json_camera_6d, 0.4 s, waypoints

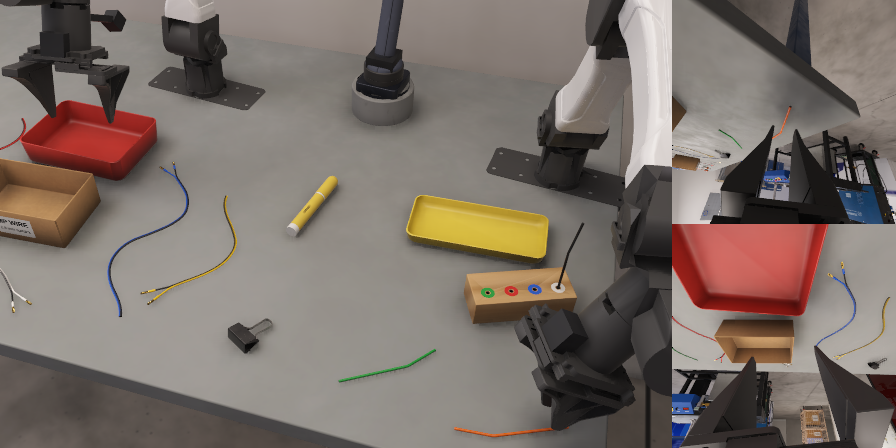R -342 -151 985, -9 93 34, 100 10 0, 75. L 224 189 739, -51 68 53, 12 67 -73, 25. Camera 673, -1 -74 -68
{"right": {"position": [-0.342, -0.151, 0.985], "rotation": [0.030, -0.343, 0.939, 0.995, 0.095, 0.003], "gripper": 0.075}, "left": {"position": [0.224, 0.189, 0.739], "rotation": [0.851, 0.309, 0.424, 0.123, 0.668, -0.734], "gripper": 0.025}}

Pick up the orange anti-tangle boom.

{"right": {"position": [-0.342, -0.151, 0.985], "rotation": [0.030, -0.343, 0.939, 0.995, 0.095, 0.003], "gripper": 0.075}, "left": {"position": [0.225, 0.201, 0.754], "rotation": [0.849, 0.312, 0.426, 0.121, 0.671, -0.732], "gripper": 0.025}}
